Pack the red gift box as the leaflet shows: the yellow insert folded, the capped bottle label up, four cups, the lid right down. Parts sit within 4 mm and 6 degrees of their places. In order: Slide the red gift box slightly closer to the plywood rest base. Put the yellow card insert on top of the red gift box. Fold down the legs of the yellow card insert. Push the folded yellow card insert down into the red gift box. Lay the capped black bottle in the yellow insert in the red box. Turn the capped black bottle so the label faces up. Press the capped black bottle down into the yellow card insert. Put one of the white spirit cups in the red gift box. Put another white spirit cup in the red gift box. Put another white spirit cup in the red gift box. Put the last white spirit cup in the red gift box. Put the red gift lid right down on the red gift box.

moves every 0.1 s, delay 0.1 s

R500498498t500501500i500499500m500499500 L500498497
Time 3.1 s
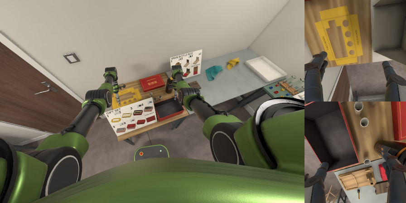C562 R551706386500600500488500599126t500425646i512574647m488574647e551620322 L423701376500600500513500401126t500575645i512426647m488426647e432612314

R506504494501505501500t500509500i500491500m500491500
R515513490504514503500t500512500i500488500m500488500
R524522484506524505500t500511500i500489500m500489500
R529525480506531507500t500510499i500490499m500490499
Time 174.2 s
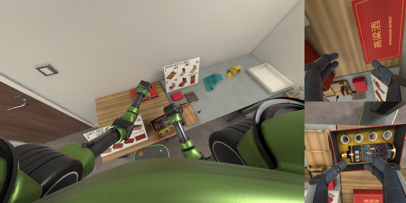C562 R545702321500600500411500455040t500471646i512528646m488528646e559650232 L492706382510599501502499600079t500549645i512452646m488452647e458640283

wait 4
L499499499
R499500499 L498499499
hold
hold
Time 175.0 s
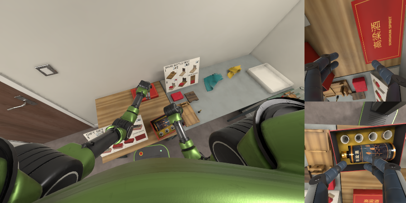C562 R545702321500600500411500455040t500471646i512528646m488528646e559651232 L491706382510599501502499600079t500549645i512452646m488452647e458640283

R499499499
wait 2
B503502505
B511506518
B523511536
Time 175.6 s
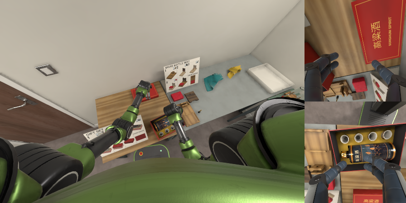C562 R545702322500600500411500455040t500471646i512528646m488528646e558651233 L491706382510599501502499600079t500549645i512452646m488452647e457640283

B533516551
B538520559
B537520559
B532517551
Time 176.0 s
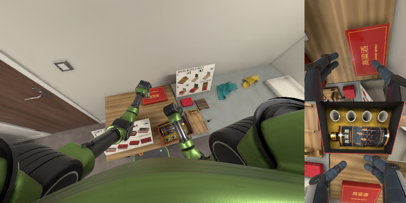C562 R544702322500600500411500455040t500471646i512528646m488528646e556651238 L490705383510600501502498600079t500549645i512452647m488452647e453640286

B522512536
B510506517
hold
L505497495
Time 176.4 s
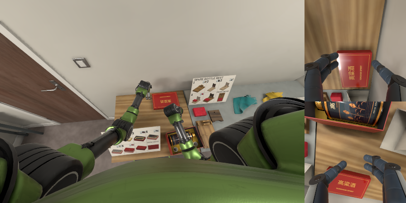C562 R546702319500600499411500455040t500471646i512528646m488528646e561650229 L493706380511599500502499600079t500549645i512452647m488452647e459640279

hold
hold
hold
hold
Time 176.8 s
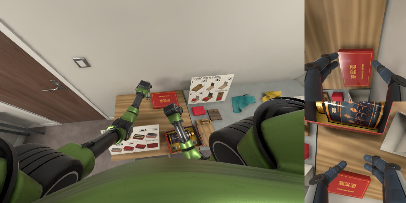C562 R544702322500600500411500455040t500471646i512528646m488528646e558651234 L491705383510599501502499600079t500549645i512452646m488452647e456640284

hold
hold
hold
hold
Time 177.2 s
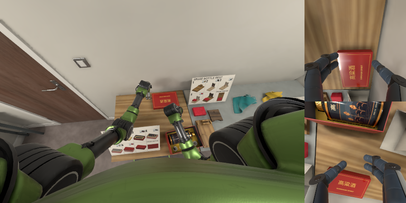C562 R545702321500600499411500455040t500471646i512528646m488528646e559650232 L492706382510599501502499600079t500549645i512452647m488452647e458640282

hold
hold
hold
R499504498e500505500 L499504498e500504500
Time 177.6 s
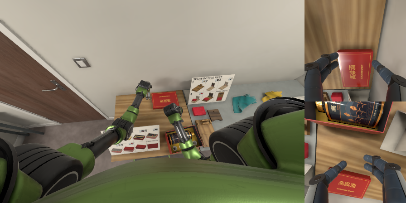C562 R545702322500600500411500455040t500471646i512528646m488528646e559651233 L491706382510599501502499600079t500549645i512452647m488452647e458640283

R500512498e500513500 L500511498e500512500
R500521498e500521501 L500521498e500520501
R500528499e500526501 L500528499e500525502
R500530500e500528501 L500531500e500526502
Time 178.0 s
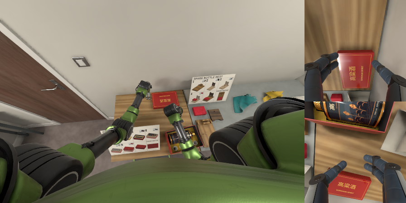C562 R545702321500600500411500455040t500471646i512528646m488528646e559652233 L492706382510599501502499600079t500549645i512452647m488452647e458641283

R499528500e500528501 L499528500e500527501
R499520499e500525501 L499520499e500525500
hold
hold
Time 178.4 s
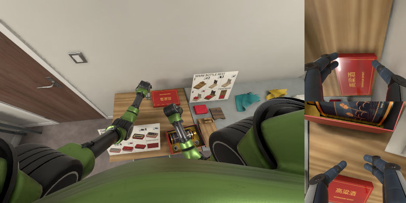C562 R545703321500600500411500455040t500471646i512528646m488528646e559650232 L491707382510599501502499600079t500549645i512452646m488452647e458640283

hold
R500501499
L500500499
hold
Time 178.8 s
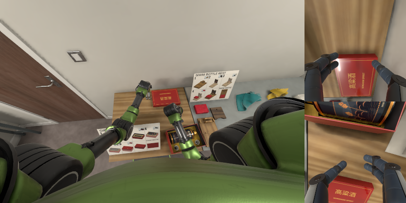C562 R545702321500600500411500455040t500471646i512528646m488528646e559650233 L491706382510599501502499600079t500549645i512452647m488452647e458640283

R500500500 L500500499
R503501511498502500500 L502507499
R508503527496505500500 L505516499500501500500
R514505544494507501500 L507523499
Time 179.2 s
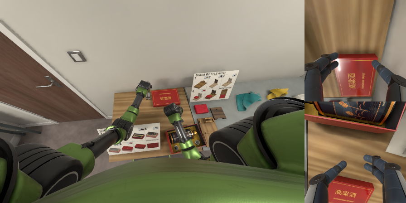C562 R545702322500600499411500455040t500471646i512528646m488528646e558651233 L492706382510599501502499600079t500549645i512452646m488452647e458640283

R519508556492508502500 L507524499
R523510562492509503500 L505518499
R525511563492509504500 L503510499
R525510563493510506500
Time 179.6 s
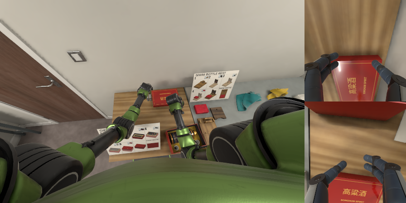C562 R551705338497600491407494463040t500471646i512528646m488528646e552653252 L494714382510599500503499600079t500549645i512452646m488452647e459638285

R524509562493510509500
R523507563495511512500
R523505564497511514500
R523504564500512515500
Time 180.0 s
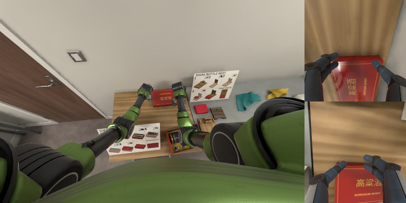C562 R558708356488598484405484474040t500471646i512528646m488528647e551649277 L494715382510599501503499600079t500549645i512452646m488452647e459638284

R523504563503513517500
R521504557506512516500
R519505548509511514500
R513503531508508509500
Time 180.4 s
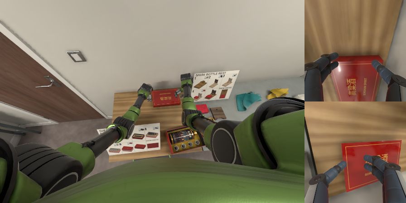C562 R566711380466593487407465488040t500471646i512528646m488528647e558639299 L494715382510599501503499600079t500549645i512452647m488452647e459638284

R507501516
R501499505503502502500
hold
hold
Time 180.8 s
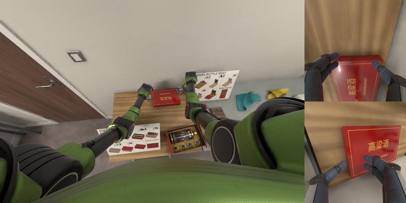C562 R569711388458591496410458492040t500471646i512528646m488528647e561635306 L494715381510599501503499600079t500549645i512452647m488452647e459638284

hold
hold
R498509499 L499508499
R496518499 L498517499
R494526499 L498526499
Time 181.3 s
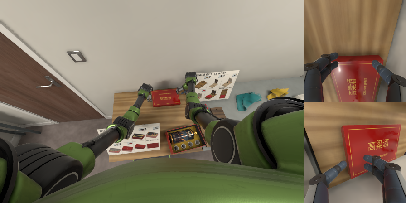C562 R569712388458591496410458492040t500471646i512528646m488528647e561635306 L494715382510599501503499600079t500549645i512452647m488452647e459638284

R494528499 L499528500
R493525499 L502525500
R493519498 L505519500501501500500
R491511498 L508511499
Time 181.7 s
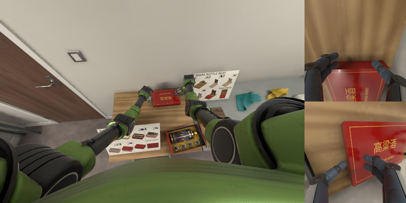C562 R567721389458590496410457492040t500471646i512528646m488528647e562632309 L494724382510599501503499600079t500549645i512452646m488452647e461635288

R490504497 L508504499
L506500499
hold
L502498499500500499500
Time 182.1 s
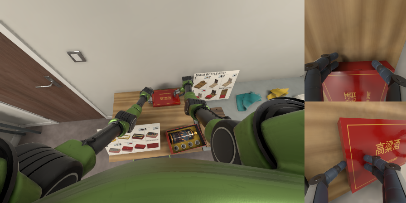C562 R565724388458591496410458492041t500470646i512528646m488528647e560631310 L496727382510600501503499600079t500549645i512452646m488452647e463633291

R498499499
Rt500503499
R498499499500499500500
Rt500504499 Lt500501500
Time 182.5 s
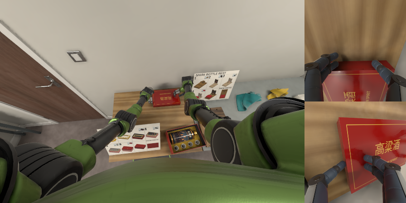C562 R565724388458591496410458492042t500469646i512528646m488528647e560631310 L497727382510599501503499600079t500549645i512452646m488452647e463633291

hold
R498496499t500504500 L501496498
R497490499t500505500 L501491499
R497479498 L501480499
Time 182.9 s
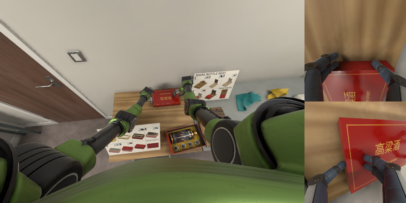C562 R565724388458591496410458491042t500469645i512528646m488528647e560631310 L497727382510599501503499600080t500549645i512452646m488452647e463633291

R497466498 L502466499
R497454498t500506499 L501454498
R497446498t500507499 L501445498m500500499
R499442497 L503442497
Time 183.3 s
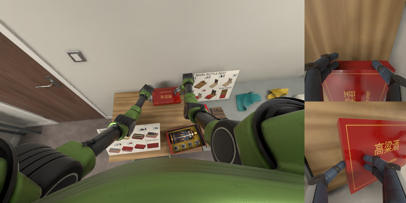C562 R564713388459591496409458491042t500468646i512528646m488528647e559635305 L497716382510599501503498600080t500549645i512452646m488452647e461636286

R503441497t500508499 L507441496
R510444494 L514443493500500500500
R518448492499498501500t500508498 L523447488500499500500
R526453489t500508498 L531452483500498500500
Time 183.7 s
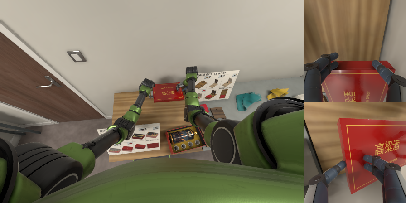C562 R567695387459591497409459491041t500469646i512528646m488528647e560637302 L499698381510599502502498600080t500549645i512452646m488452646e460639282

R532457487499497501500 L538457479
R534462486500497501500 L540461478500498499500m500500501
R533466486500497501500 L539465479499498499500t500499500
R525474488500497501500t500508498 L531473484
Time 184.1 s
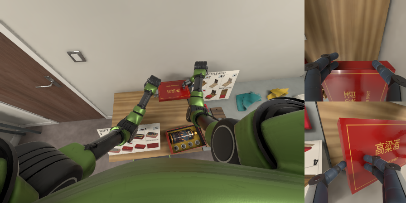C562 R578682384459591495410458489041t500470645i512528646m488528647e563637301 L510685375510599502499498600080t500549645i512452646m488452646e464639280

R514483492 L519483490
L509491495500500500500
Rt500508499 L504496497
R497498499
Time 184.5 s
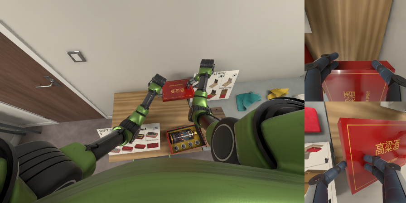C562 R583677382458591494410458487040t500471645i512528646m488528647e566637301 L515680372510600502498499600080t500549645i512452646m488451647e467639280

Lm500501500
hold
Lt500501500
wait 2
Lm500501500
Lt500500501
B498500500
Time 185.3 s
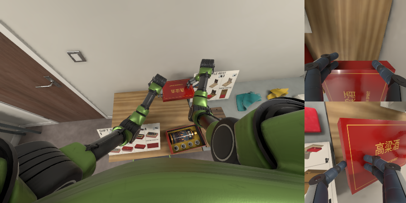C562 R583677382459591494410458487040t500471646i512528646m488528647e566637301 L516680372510600502498498600080t500549645i512452646m488452647e467639280

Lm500501500 B497500499
B496500499
Lt500501500 B495500499
Lt500497499i500503500m500503500 B494501499
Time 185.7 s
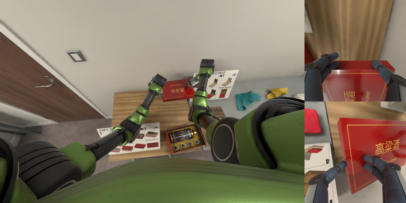C562 R583677382459591494410458487040t500471646i512528646m488528647e566637301 L516680372510600502498498600080t500549646i512452646m488452647e467639280

Lt500494499i500506500m500506500 B493501499
Lt500493499 B492501498
Li500503500m500505500 B491500498
Lt500498500i500499500m500502500 B491500498
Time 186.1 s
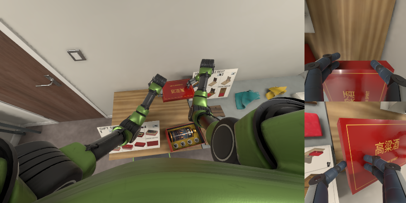C562 R583677381459591494410458487040t500471646i512528646m488528647e566637302 L516680372510600502498498600072t500545645i512457646m488454647e467639280

Lt500501500i500497500m500501500 B490500498
Lt500502500m500499500 B490501498
Lt500502500i500497500 B490501498
Lt500502500 B489501498
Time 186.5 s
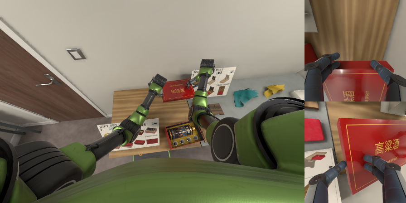C562 R583677382458591494410458487040t500471646i512528646m488528647e566637302 L516680372510600502498498600073t500545645i512455647m488455647e467639280

Lt500502500 B489501498
Lt500502500i500499500m500498500 B489501498
Li500499500 B489500497
Lt500502500 B489500497
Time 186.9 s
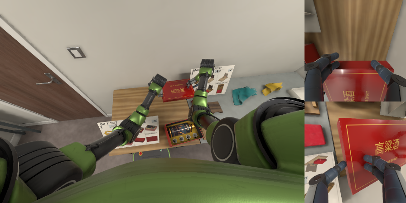C562 R583677382459591494410458487040t500471646i512528646m488528647e566637301 L516680372510600502498498600075t500546645i512454647m488455647e467639280

B490501498
B491501499
B492501498
Li500499500 B492500498
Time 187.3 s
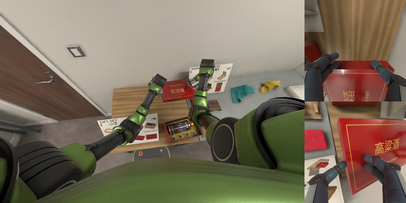C562 R583677382458591494410458487040t500471646i512528646m488528647e566637301 L516680372510600502498498600075t500546645i512453647m488455647e467639280

B492500498
Lt500502500 B493500499
B495501499
B496501499
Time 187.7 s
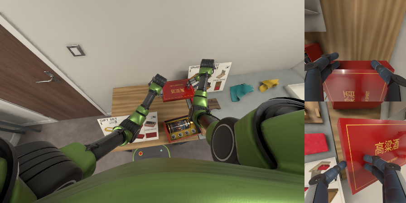C562 R583677382458591494410458487040t500471646i512528646m488528647e566637302 L516680372510600502498498600076t500547645i512453647m488455647e467639280

Rt500509498 B497500499
B498500500
hold
B495500499
